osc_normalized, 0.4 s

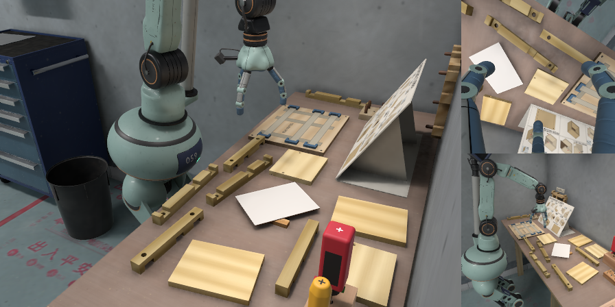R 334 -80 234, 0 0 -100, 5 100 0, 133, tips 0 -75 147, 65 37 147, -65 37 147. Base. Camera 769 -968 620, -44 76 -48, 87 49 -2

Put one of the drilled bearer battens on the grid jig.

[-0.105, -0.195, -0.142, 0.005, 0.000, -0.388, -0.46, 0.000, 0.041, 0.001, -0.075, -0.037, 0.001, 0.075, -0.037, 0.001, 0.002, 0.001, 0.000]
